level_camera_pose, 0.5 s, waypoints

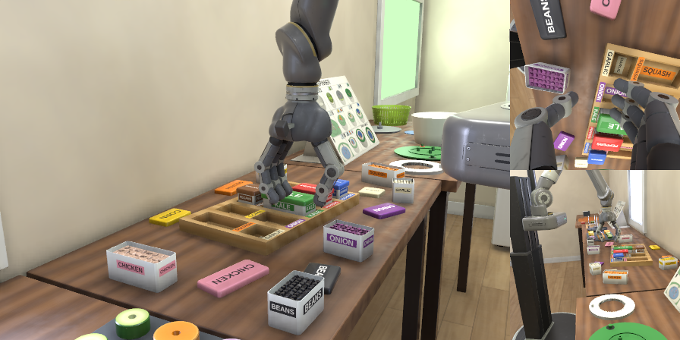R 81 262 889, -2 100 1, -87 -2 49, 59, tips 0 -42 175, 30 40 178, 0 40 178, -30 40 178. Base. Camera 1220, 0 24 97, 100 2 0
R520565472498600501413498549059t500500500i500500500m500500500r500500500 B500500500

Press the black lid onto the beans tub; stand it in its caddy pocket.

R521566444498600501409498541061t500499501i500501501m500501501r500501501
